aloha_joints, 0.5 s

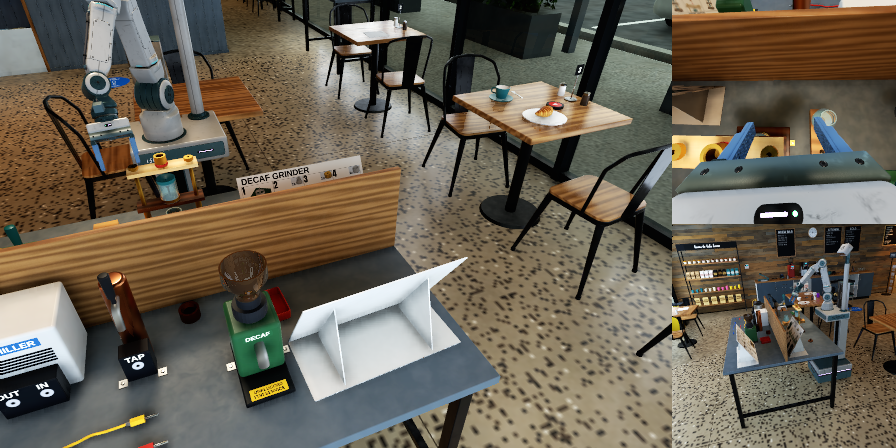R joints 30 6 5 133 53 20 103, 484 -136 348, 54 5 -84, 8 -100 -1, 84. Torso joints 608. Base. Camera 1790 10 949, -75 31 -58, 38 92 -1
[0.528, 0.101, 0.081, 2.316, 0.920, 0.350, 1.793, 0.76, 0.608, 0.000, 0.000, 0.000]

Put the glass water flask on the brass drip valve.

[0.691, 0.410, 0.170, 2.163, 1.228, 0.230, 1.434, 0.76, 0.607, 0.000, 0.000, 0.000]
